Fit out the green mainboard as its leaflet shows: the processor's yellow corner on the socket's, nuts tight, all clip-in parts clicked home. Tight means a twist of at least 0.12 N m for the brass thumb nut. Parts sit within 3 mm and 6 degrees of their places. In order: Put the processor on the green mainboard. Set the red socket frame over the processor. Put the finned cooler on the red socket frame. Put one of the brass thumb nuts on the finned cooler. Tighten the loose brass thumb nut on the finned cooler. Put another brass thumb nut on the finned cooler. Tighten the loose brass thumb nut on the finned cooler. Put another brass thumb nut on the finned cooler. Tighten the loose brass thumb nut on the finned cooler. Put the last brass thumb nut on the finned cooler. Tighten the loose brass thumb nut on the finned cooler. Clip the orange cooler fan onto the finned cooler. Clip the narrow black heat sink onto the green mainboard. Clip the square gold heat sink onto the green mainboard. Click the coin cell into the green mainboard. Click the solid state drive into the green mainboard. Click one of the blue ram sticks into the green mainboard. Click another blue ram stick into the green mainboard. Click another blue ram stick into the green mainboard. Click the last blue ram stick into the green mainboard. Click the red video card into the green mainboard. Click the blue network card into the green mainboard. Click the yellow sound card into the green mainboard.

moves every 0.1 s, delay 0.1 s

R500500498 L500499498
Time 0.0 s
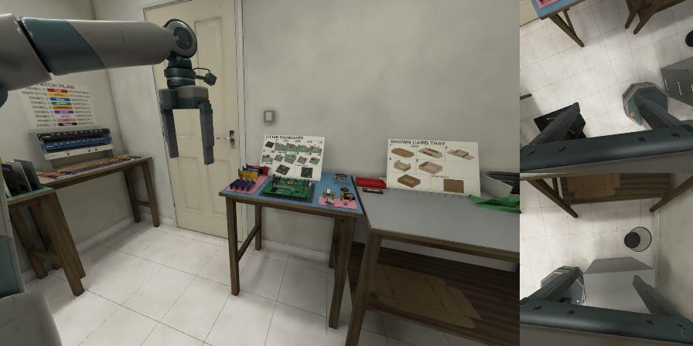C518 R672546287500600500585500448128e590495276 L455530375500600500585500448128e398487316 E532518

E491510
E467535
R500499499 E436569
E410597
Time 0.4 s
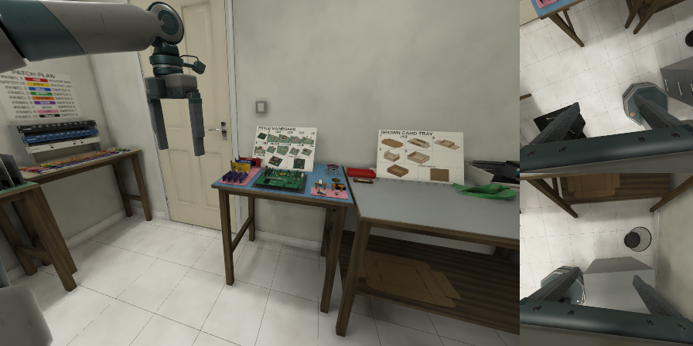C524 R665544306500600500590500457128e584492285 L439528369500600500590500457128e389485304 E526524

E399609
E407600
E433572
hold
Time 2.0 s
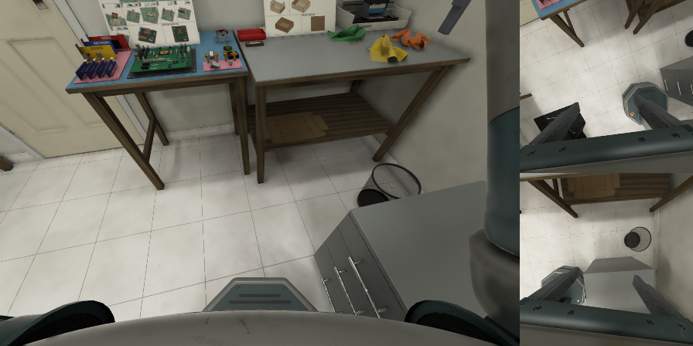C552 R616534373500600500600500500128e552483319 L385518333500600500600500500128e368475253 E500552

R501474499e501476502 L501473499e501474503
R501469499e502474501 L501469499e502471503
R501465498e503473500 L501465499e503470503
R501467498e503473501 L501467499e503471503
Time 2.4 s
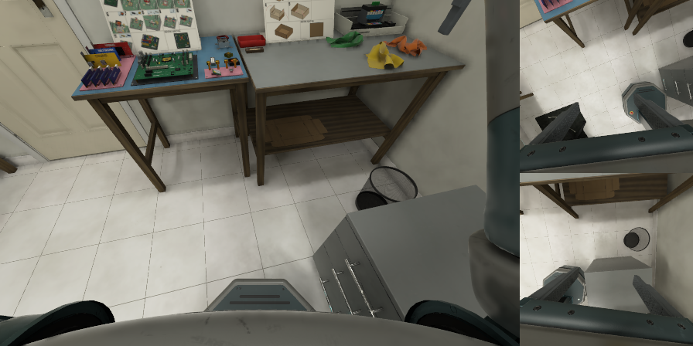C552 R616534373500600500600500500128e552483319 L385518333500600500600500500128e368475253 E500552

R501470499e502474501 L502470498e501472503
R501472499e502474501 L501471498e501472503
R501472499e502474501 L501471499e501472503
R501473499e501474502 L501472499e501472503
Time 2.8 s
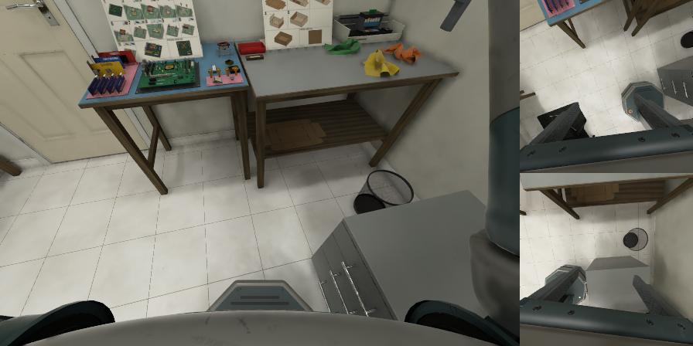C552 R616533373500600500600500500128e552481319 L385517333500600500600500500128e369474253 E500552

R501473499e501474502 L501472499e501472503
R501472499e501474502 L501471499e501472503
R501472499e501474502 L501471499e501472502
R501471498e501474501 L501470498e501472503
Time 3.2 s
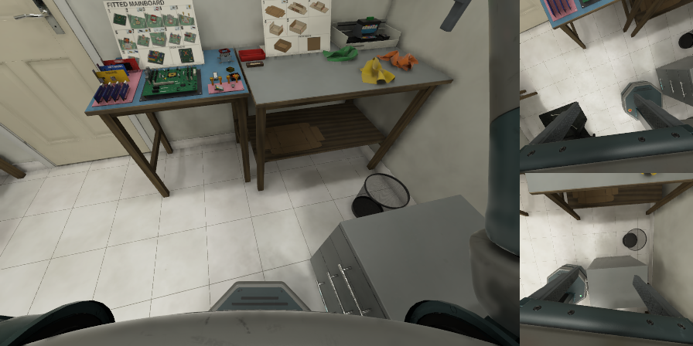C552 R616533373500600500600500500128e552483319 L385517333500600500600500500128e369475253 E500552

R501472498e501474501 L502471498e501472502
R501473498e501474501 L502472498e501473503
R501473499e501475502 L501473499e501473503
R501474499e501475502 L501473499e500473503
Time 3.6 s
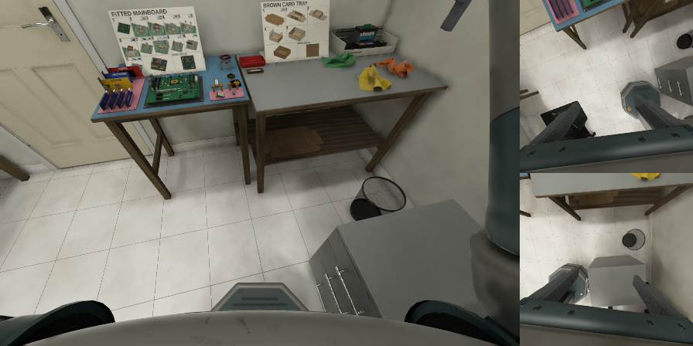C552 R616533372500600500600500500128e552481319 L385517333500600500600500500128e369474253 E500552

R501472499e502474502 L501471499e501472503
R501472499e502474502 L501471499e501472503
R501472499e502474502 L501471498e501472503
R502471499e502474502 L501471498e501472503
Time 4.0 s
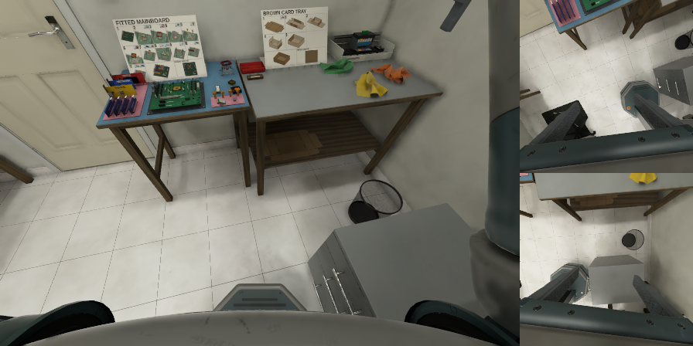C552 R616533373500600500600500500128e552482319 L385517333500600500600500500128e369475253 E500552

R501472499e501474502 L501472498e500472503
R501472498e501473502 L501471499e501472503
R501472498e501473501 L502470499e501472503
R501472498e501474501 L502471499e501472503
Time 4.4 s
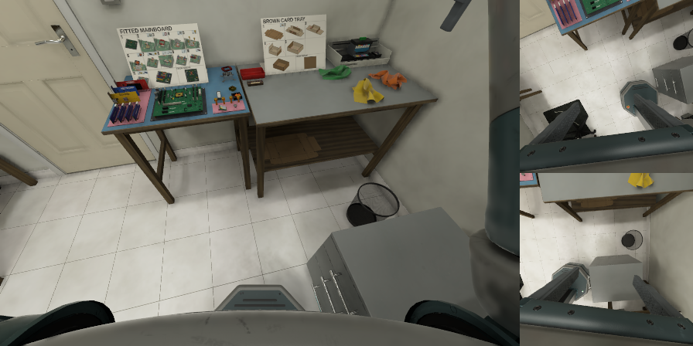C552 R616533373500600500600500500128e552481319 L385517333500600500600500500128e369474253 E500552

R501472499e502474502 L502472499e501472503
R501471499e502474502 L501471499e501472503
R501472499e502474502 L501471499e501472503
R501471498e502474502 L501470498e501472503
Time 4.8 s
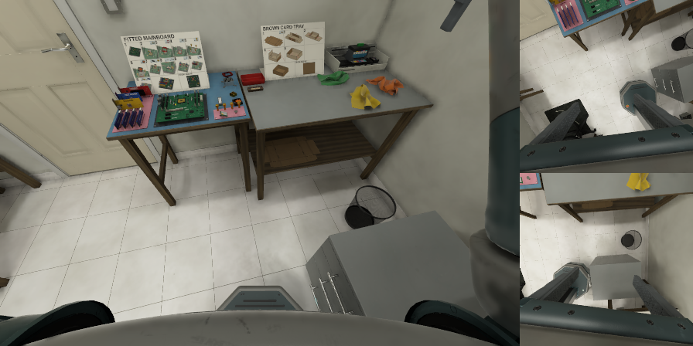C552 R616533373500600500600500500128e552483319 L385517333500600500600500500128e369475253 E500552

R502472498e502474502 L501471498e501472503
R502472498e501474502 L502472498e501472502
R501472499e502474502 L502471498e501472503
R501473499e501474502 L502472499e501472503
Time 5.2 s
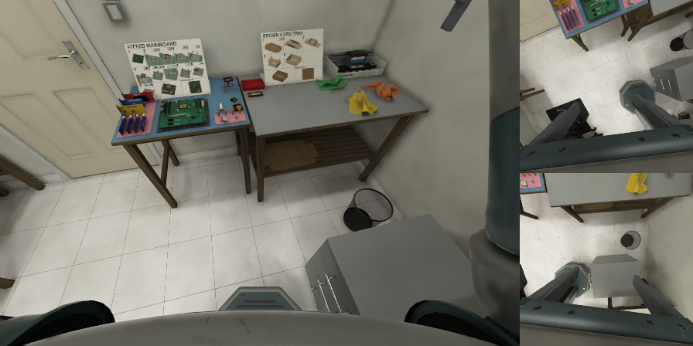C552 R616533372500600500600500500128e552481319 L385517332500600500600500500128e369474252 E500552

R501474499e501474502 L501472499e500472503
R501475498e500474502 L501475499e499473503
R501478498e500476503 L501478498e498475502
R501482499e500481502 L501482498e499479502
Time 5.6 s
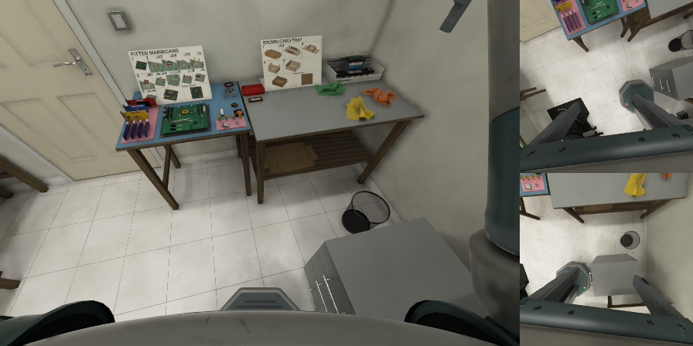C552 R616534372500600500600500500128e552483319 L385517333500600500600500500128e369475252 E500552

R501487499e501487502 L501486498e500485502
L501491499
R502496498
L502497499
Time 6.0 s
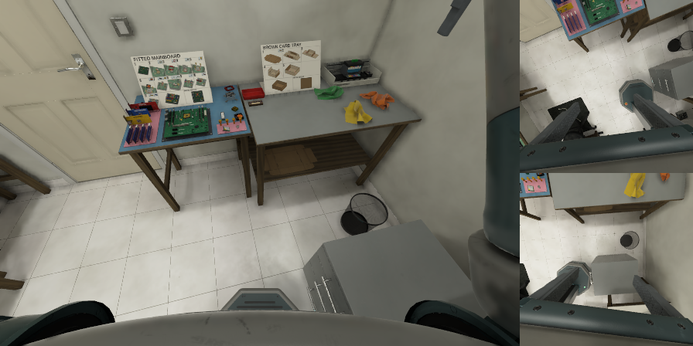C552 R616535373500600500600500500128e552483319 L385519332500600500600500500128e368476252 E500552

hold
hold
hold
hold
B503501501
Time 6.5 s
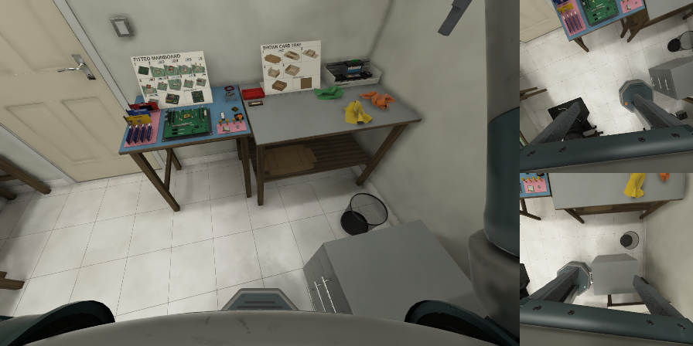C552 R616535372500600500600500500128e552483319 L385519332500600500600500500128e368475252 E500552

B507503501
B512505502
B516507503
B521509504
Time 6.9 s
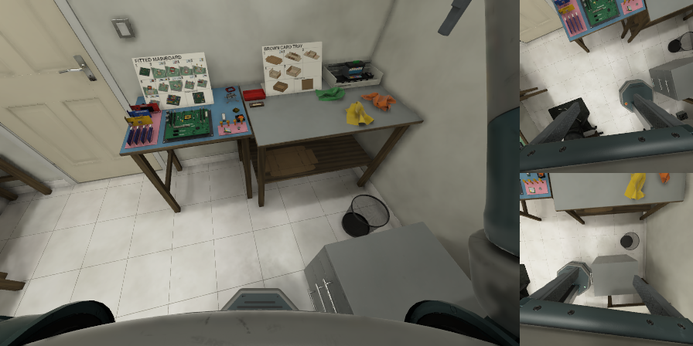C552 R616535373500600500600500500128e552483320 L385518333500600500600500500128e368475253 E500552

B525511505
B529512506
B533514507
B537516507
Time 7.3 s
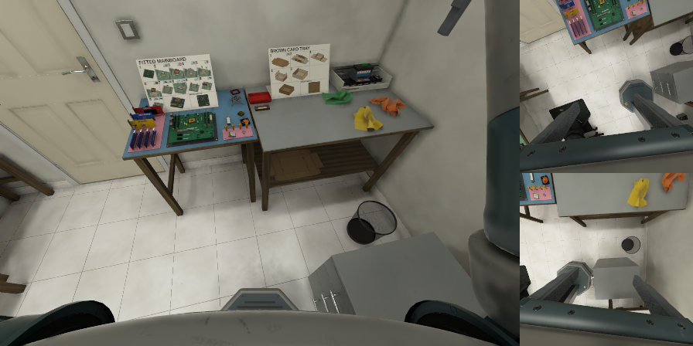C552 R616535373500600500600500500128e553483318 L385519333500600500600500500128e369475251 E500552

B541518508
B545519508
B548520509
B550521510
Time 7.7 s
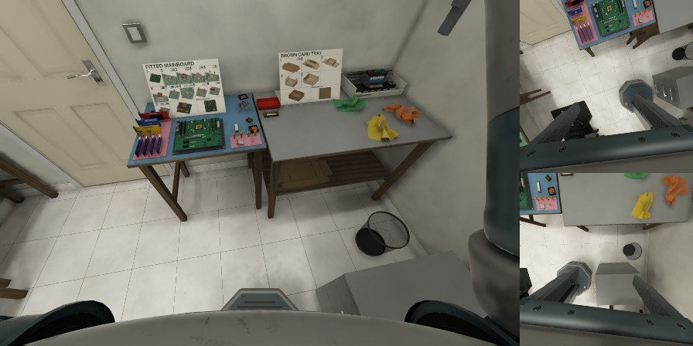C552 R616535373500600500600500500128e553483317 L385519333500600500600500500128e369475251 E500552

B552522510
B554523510
B556525511
B558525512
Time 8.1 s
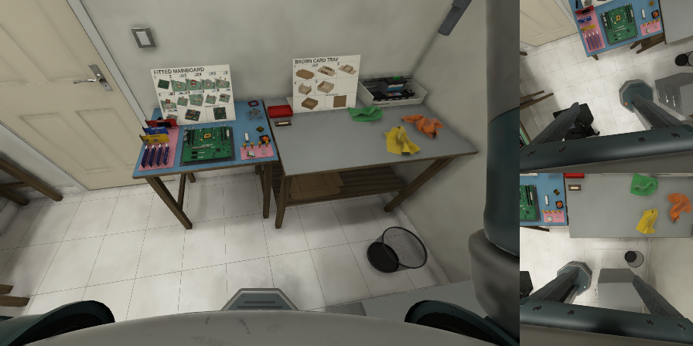C552 R616535372500600500600500500128e553483316 L385518333500600500600500500128e369475250 E500552

B559525512
B560526512
B560526511
B560526511
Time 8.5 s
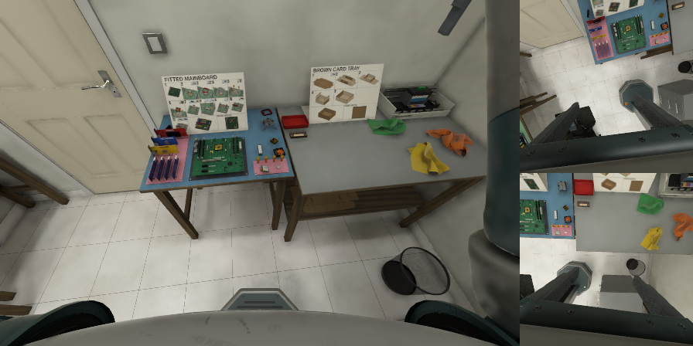C552 R616535372500600500600500500128e553483316 L385519333500600500600500500128e370475250 E500552

B559525512
B559525512
B558525511
B556525510
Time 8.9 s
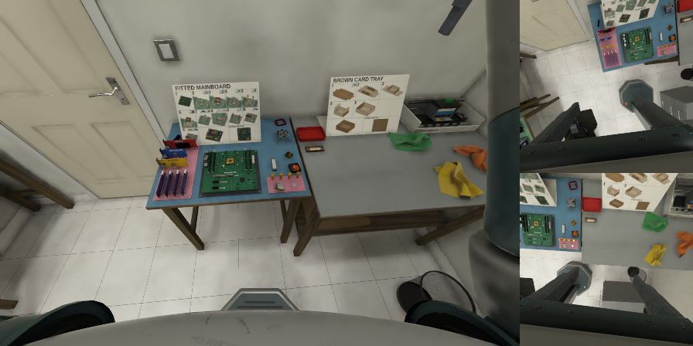C552 R616535372500600500600500500128e553483316 L385519332500600500600500500128e370475250 E500552

B554523510
B552522511
B550521510
B547520509
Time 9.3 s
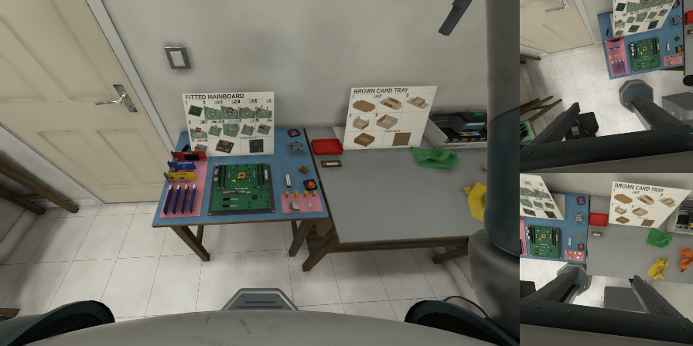C552 R616535372500600500600500500128e552483319 L385519332500600500600500500128e368475252 E500552

B544519508
B540518508
R501499498 B536516507
B533514507
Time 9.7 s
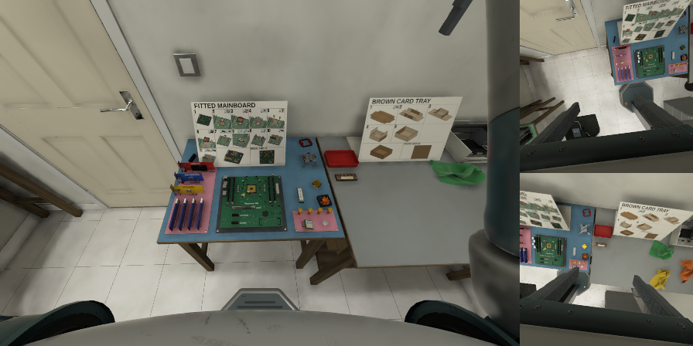C552 R616535372500600500600500500128e553483316 L385519332500600500600500500128e369475250 E500552

B529512506
B525510505
B520508504
B516507503
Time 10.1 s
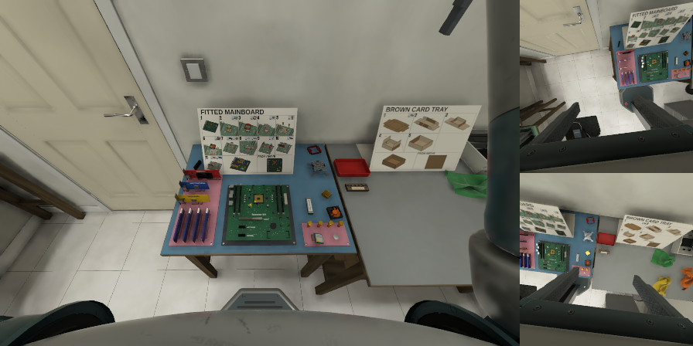C552 R616534372500600500600500500128e553483317 L386519332500600500600500500128e369475251 E500552

B511505502
L501498497 B506503501
hold
hold
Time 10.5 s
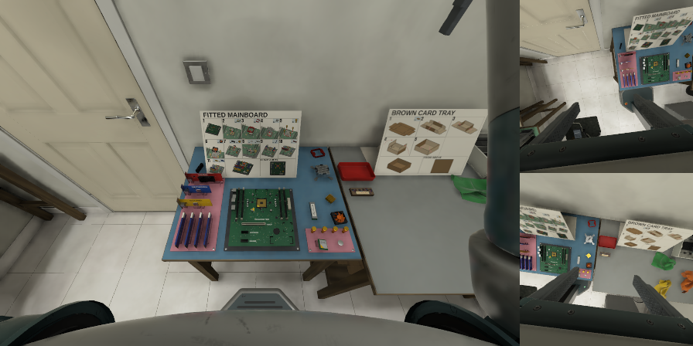C552 R616534372500600500600500500128e552483318 L386519332500600500600500500128e369475251 E500552

hold
hold
hold
hold
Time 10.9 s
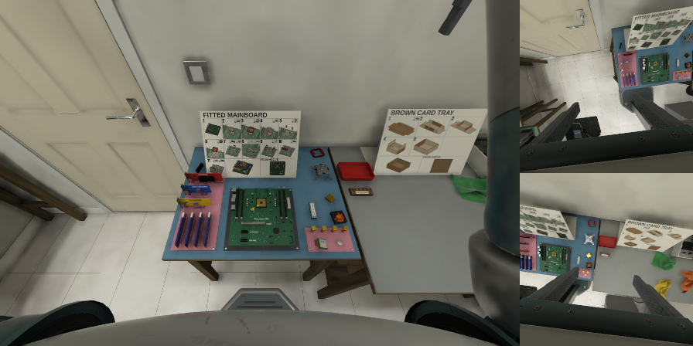C552 R616534372500600500600500500128e552483319 L385518333500600500600500500128e368475252 E500552

hold
hold
hold
hold
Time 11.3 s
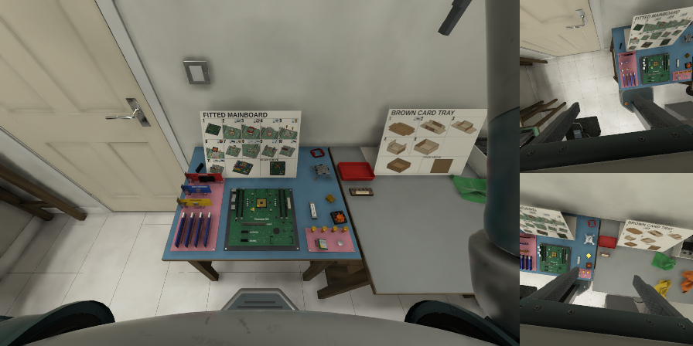C552 R616534372500600500600500500128e552483319 L385518332500600500600500500128e368475252 E500552

L501500499
L499501500501500501500
L497502501503501501500
L494503501504501502500
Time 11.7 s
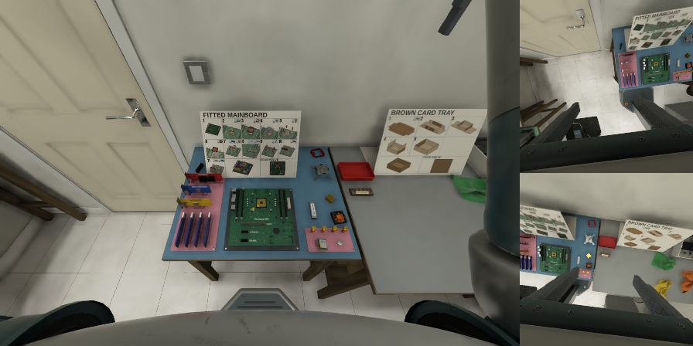C552 R616535372500600500600500500128e552483319 L385519333500600500600500500128e368476252 E500552

L492504502506502502500e495504493
L489506503507502503500e494504491
L487507505509503503500e492506489
L486509506510503504500e490508487
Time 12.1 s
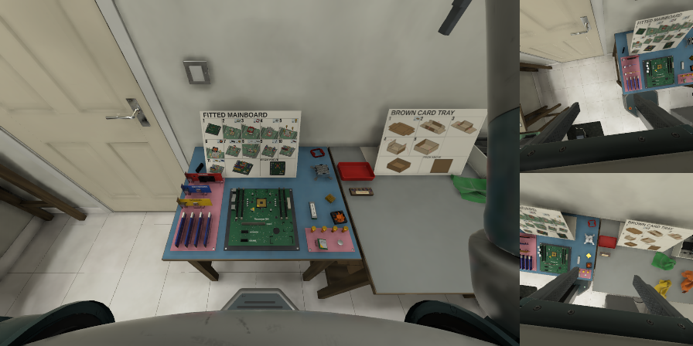C552 R616534372500600500600500500128e552483319 L382521334498600507600503498128e366477250 E500552

L485510508511504505500e489510485
R501500499 L484510509513505506500e488512483
L484510510514507506500e486514482
L485510512516508507500e485517480
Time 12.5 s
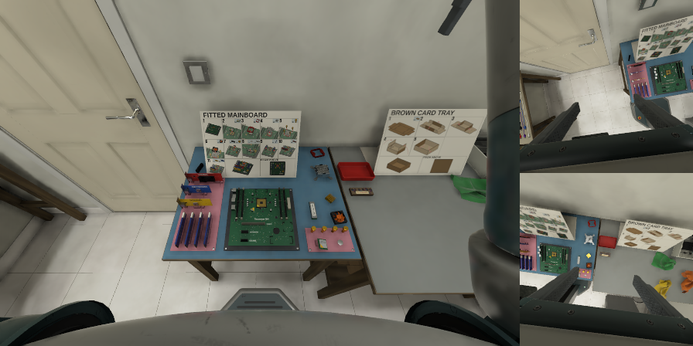C552 R616535372500600500600500500128e552483319 L376524337493598520599508494128e363480244 E500552

L486510513517510507500e484519480
L489510515519511508500e483522479
L493508517520513508500e482524479
L499506519521515509500e481526480
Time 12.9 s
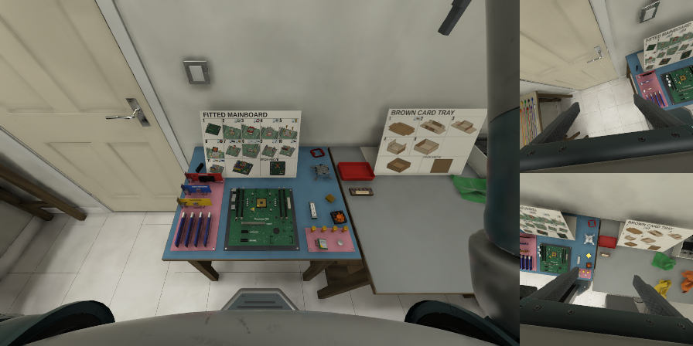C552 R616534373500600500600500500128e552483319 L372528342488591539597518486128e357486237 E500552

L506504520522517509500e481529481
L514502520523519510500e481532482
L522497520525521509500e481534483
L527484519528519507500e484531483
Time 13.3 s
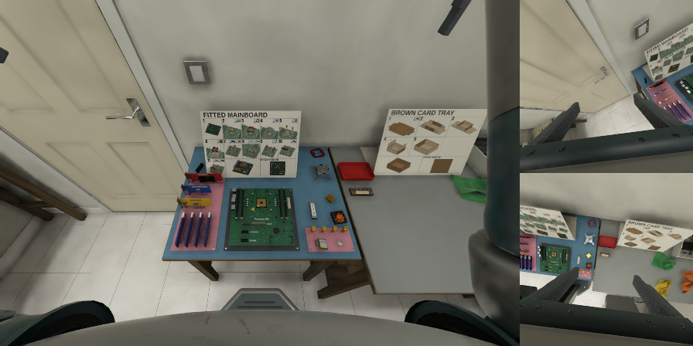C552 R616535373500600500600500500128e552483319 L373530349489577562591534474128e351495230 E500552

L523459517531513502500e491521479
L512429514534504494500e500508473
L499401507536497487500e507498467
L490384498538496486500e511494463
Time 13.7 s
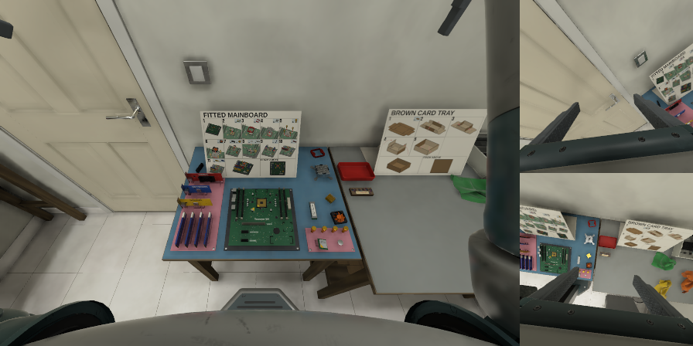C552 R616535373500600500600500500128e552483319 L379512356498546589588543479128e349503220 E500552

L488385490539502500500e509499464
L493406487536508522500e503507472
L500433488532511542500e496516483
L507457493529511552500
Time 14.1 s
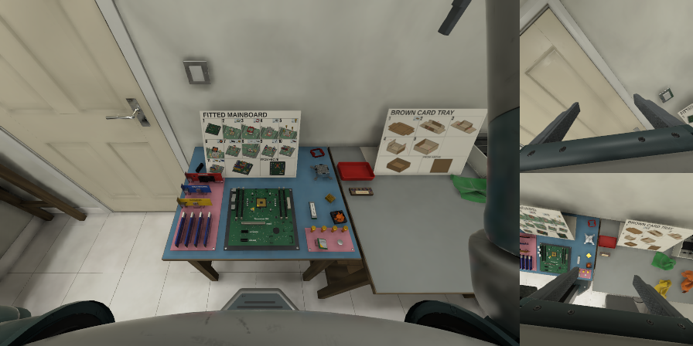C552 R616534373500600500600500500128e552483320 L375480353501508600580560494128e350504210 E500552

L512474498530512550500
L519489501531514544500
L529500502531517539500
L542509501532519537500
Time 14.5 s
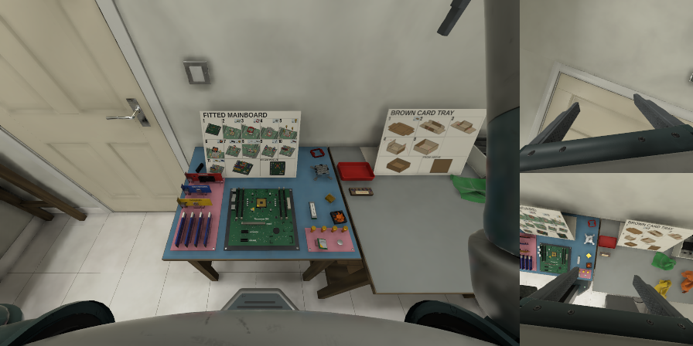C552 R616535373500600500600500500128e552483320 L379474353516482597543590509128e345513211 E500552

L557516498533520537500
L572523494534521537500
L584530488535522538500e485554557
L593538481536523538500e490548561
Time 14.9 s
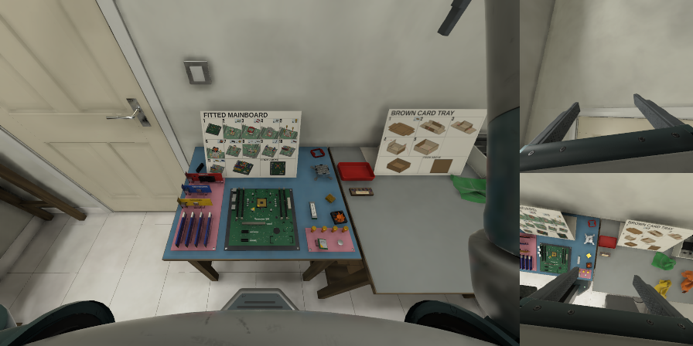C552 R616535373500600500600500500128e552483320 L401481352553462576505591542128e337537227 E500552

L599547473538525538500
L602555466539527537500
Re501501501 L602564459540529537500e505530569
L598572453541530536500e508523571
